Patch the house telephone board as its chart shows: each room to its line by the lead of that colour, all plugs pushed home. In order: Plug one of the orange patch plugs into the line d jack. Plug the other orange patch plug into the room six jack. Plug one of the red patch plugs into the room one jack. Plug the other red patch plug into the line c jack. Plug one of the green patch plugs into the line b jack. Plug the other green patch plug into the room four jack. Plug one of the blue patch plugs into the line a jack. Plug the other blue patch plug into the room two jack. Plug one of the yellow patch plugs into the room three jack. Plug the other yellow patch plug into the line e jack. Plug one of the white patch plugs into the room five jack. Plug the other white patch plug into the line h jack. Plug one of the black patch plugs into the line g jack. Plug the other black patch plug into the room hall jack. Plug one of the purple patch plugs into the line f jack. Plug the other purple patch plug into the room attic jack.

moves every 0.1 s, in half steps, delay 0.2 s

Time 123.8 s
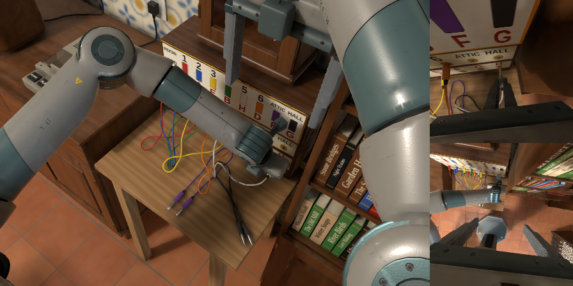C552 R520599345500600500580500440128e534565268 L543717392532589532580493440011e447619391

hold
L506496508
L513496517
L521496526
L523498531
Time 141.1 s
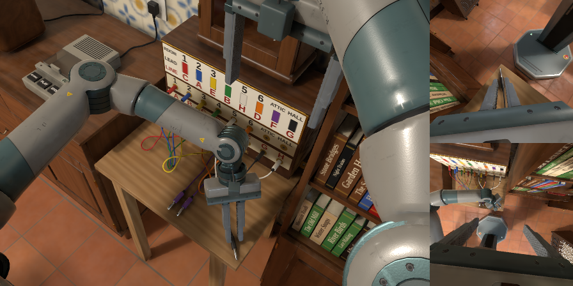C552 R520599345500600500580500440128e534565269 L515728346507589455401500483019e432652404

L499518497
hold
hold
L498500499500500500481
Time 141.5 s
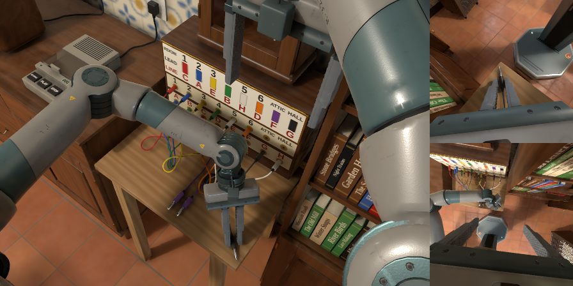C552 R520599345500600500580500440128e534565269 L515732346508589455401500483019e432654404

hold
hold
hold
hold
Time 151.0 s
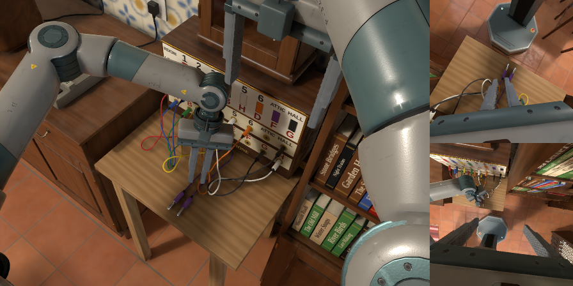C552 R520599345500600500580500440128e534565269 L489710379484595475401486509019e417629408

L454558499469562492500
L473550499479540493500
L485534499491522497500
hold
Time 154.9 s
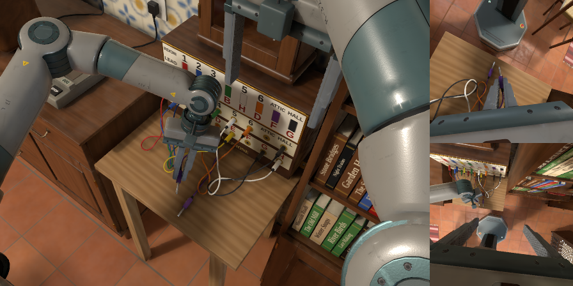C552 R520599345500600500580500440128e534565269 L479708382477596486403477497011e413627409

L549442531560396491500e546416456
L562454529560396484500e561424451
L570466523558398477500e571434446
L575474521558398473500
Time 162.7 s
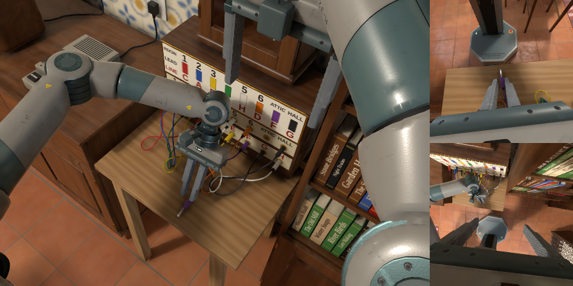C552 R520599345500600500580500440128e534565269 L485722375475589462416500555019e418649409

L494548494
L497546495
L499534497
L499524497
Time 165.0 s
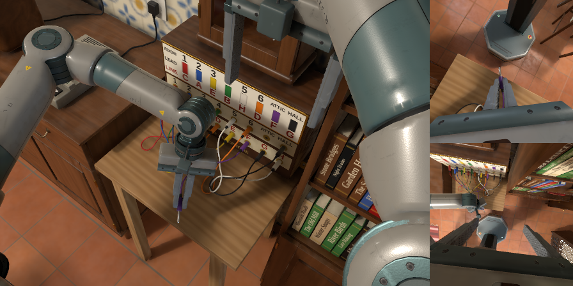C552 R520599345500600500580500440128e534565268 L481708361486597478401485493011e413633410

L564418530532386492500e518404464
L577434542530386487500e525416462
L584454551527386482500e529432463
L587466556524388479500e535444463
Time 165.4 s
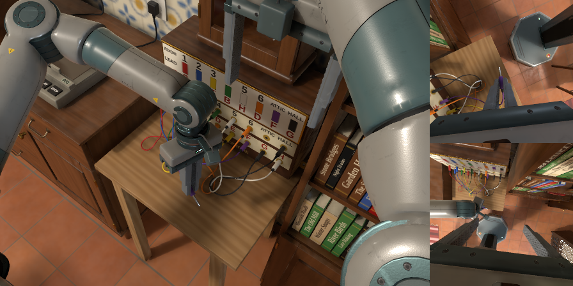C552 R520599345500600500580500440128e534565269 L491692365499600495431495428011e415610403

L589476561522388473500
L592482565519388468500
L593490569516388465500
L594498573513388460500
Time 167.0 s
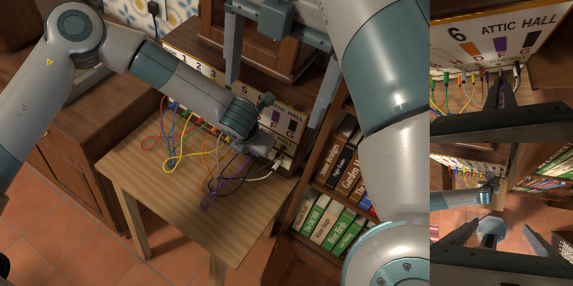C552 R520599345500600500580500440128e534565269 L530702399528589536580500439011e435609394

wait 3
L501496504
L506496508
L506496513
L509496511
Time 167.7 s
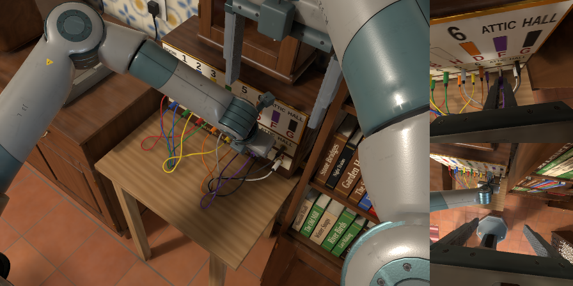C552 R520599345500600500580500440128e534565269 L531702399528589536580500439011e435609394

L509498511
L508498509
L504498506
hold
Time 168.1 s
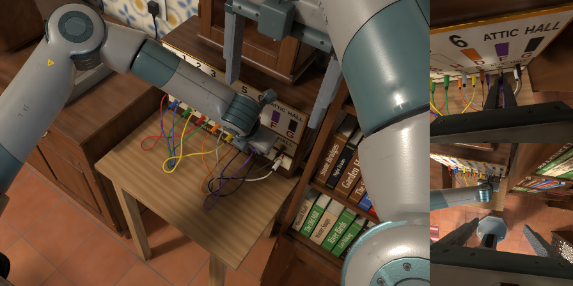C552 R520599345500600500580500440128e534565269 L532701401527589536580500439011e436610394

hold
hold
hold
hold
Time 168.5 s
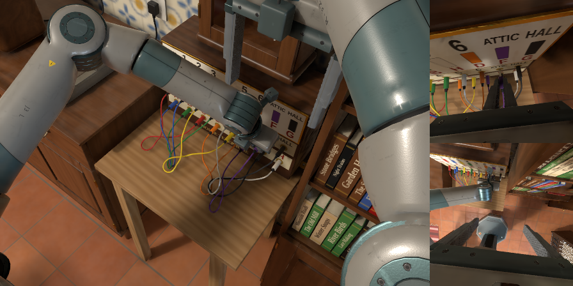C552 R520599345500600500580500440128e534565269 L533701402528589536579500439011e436611394

L506498508
L513498519
L520498528
L523498531
L523498531
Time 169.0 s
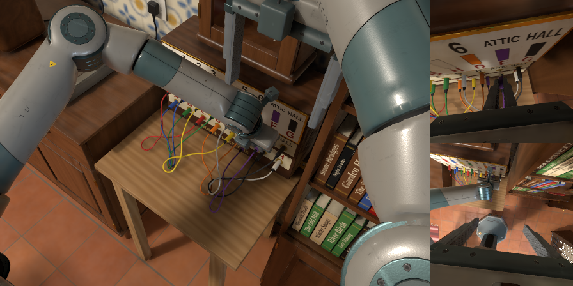C552 R520599345500600500580500440128e534565269 L533701403527589536580500439011e437611394

L523498531
L520498528
hold
hold
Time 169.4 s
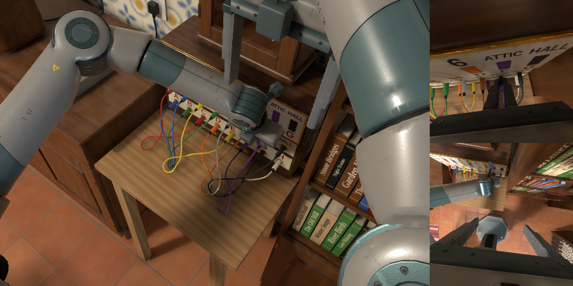C552 R519599345500600500580500440128e534566269 L536702407526590535580500440011e439614394

hold
hold
L505498510
L501498503503500497510e499492497
L499498502503500497509
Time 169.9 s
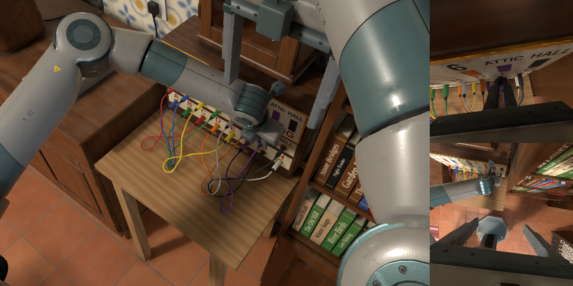C552 R519599345500600500580500440128e534566269 L536701406526590535580500440011e439614394

hold
hold
L494490494
L485472487
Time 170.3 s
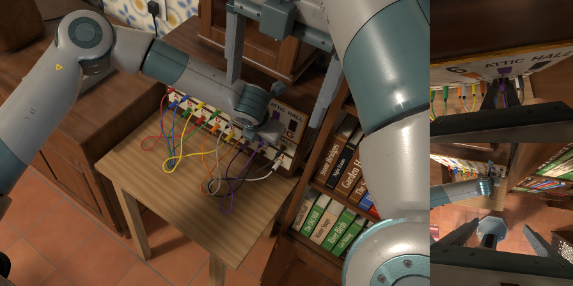C552 R520599346500600500580500440128e534565269 L537702407527590536580500440020e439613394

L470452475
L442430460501500498500
L411420445
L382420435503500497500e406422504
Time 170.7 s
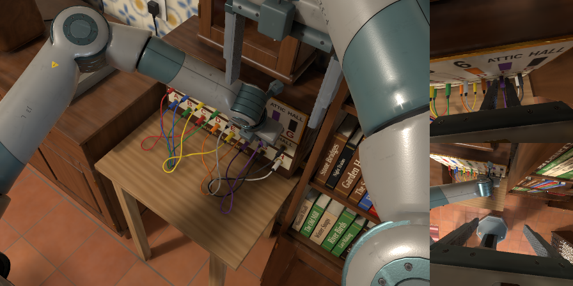C552 R520599345500600500580500440128e534565269 L535699406527589536580500440020e437610394

L364428434505500497540e394424503
L363442437505500497500e396436501
L373456445504500499540e404452502
L399470456503500499540e426468501
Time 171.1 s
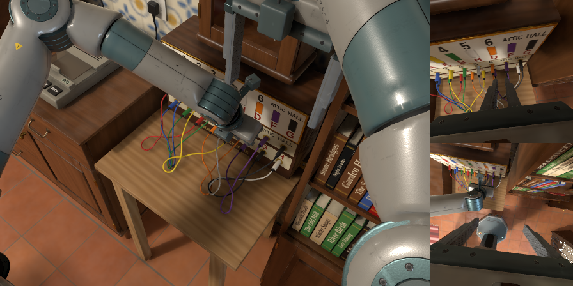C552 R520599345500600500580500440128e534565269 L519686396529588538580499439029e422598394

L426480469502498501540
L456490481500498500530
hold
L491498495499500502500
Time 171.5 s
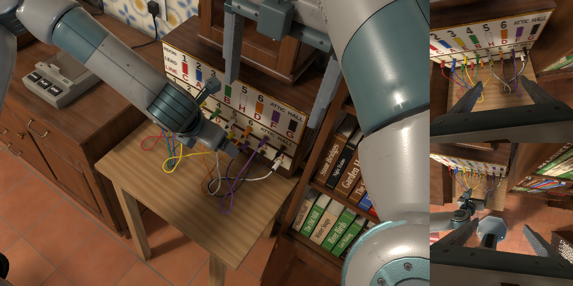C552 R520599345500600500580500440128e534565269 L501680389531586540579499439109e408591394

hold
L499498497
hold
hold
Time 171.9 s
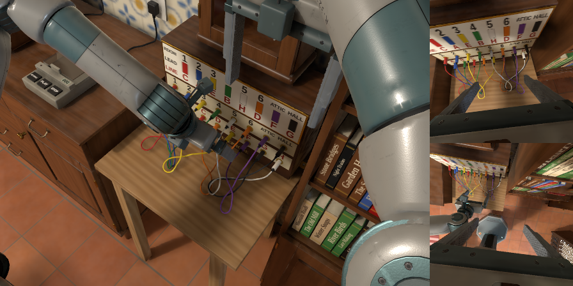C552 R520599345500600500580500440128e534565269 L498680388530587540580500440128e406590394

hold
hold
hold
hold
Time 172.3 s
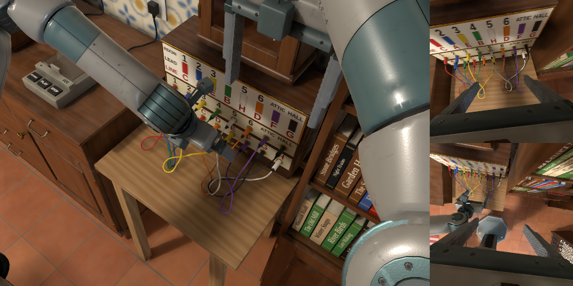C552 R520599345500600500580500440128e534565269 L498680388530587540580500440128e406590394

hold
hold
hold
hold
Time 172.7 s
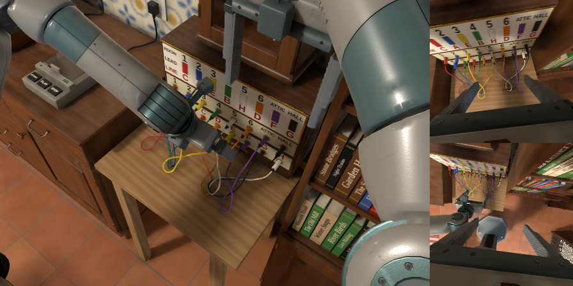C552 R520599345500600500580500440128e534565269 L498680388530587540580500440128e406590394

done
